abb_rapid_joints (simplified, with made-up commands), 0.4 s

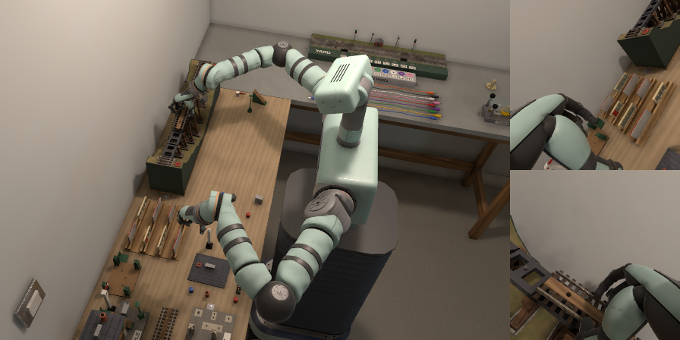R joints 74 65 -66 92 84 -64 72, 600 -236 181, 1 18 -98, 100 -1 0, 20, tips 13 17 91, 15 60 92, 6 38 53. L joints 56 90 -42 132 93 -75 69, 428 261 232, 0 0 -100, -97 26 0, 39, tips 13 -4 104, 13 -74 105, 5 -36 62. Torso joints 294. Base. Camera 189 982 1394, 6 -64 -76, -98 -18 7
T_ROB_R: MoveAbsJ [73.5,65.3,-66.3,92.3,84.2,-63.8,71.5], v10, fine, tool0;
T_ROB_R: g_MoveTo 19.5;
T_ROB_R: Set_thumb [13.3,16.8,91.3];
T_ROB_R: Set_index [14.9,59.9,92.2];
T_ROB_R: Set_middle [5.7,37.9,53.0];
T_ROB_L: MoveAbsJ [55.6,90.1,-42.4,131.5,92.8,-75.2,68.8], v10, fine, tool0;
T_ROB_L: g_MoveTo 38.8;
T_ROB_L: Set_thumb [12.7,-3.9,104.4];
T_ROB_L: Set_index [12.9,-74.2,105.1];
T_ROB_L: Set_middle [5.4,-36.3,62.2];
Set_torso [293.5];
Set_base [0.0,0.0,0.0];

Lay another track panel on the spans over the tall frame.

T_ROB_R: MoveAbsJ [72.2,65.8,-65.4,92.0,84.7,-61.4,72.2], v20, fine, tool0;
T_ROB_R: g_MoveTo 4.4;
T_ROB_R: Set_thumb [14.6,33.6,85.3];
T_ROB_R: Set_index [17.0,43.8,85.0];
T_ROB_R: Set_middle [5.7,37.8,53.6];
T_ROB_L: Set_thumb [12.7,-3.5,104.4];
T_ROB_L: Set_index [13.0,-74.3,105.1];
T_ROB_L: Set_middle [5.4,-36.3,62.3];
Set_base [0.0,0.1,0.0];
